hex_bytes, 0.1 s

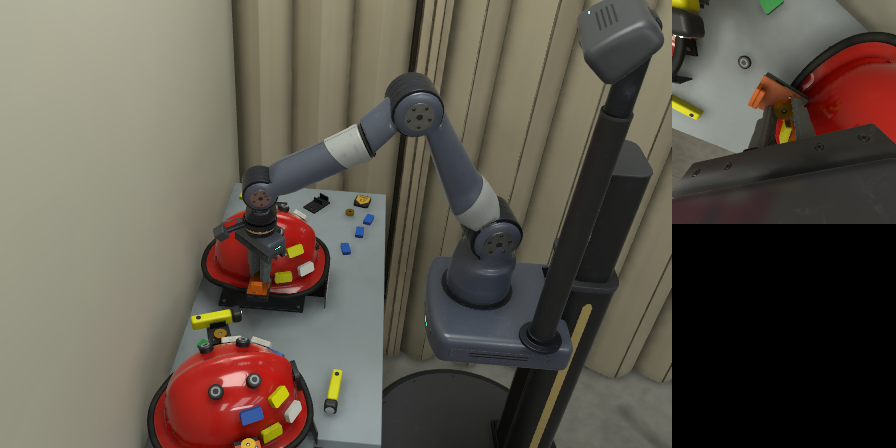R -118 973 1077, -2 100 -1, -70 -1 71, 24. Base. Camera 1125, 3 61 79, 100 -5 0

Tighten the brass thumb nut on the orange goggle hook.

8008008007F87FE925FF9800800800
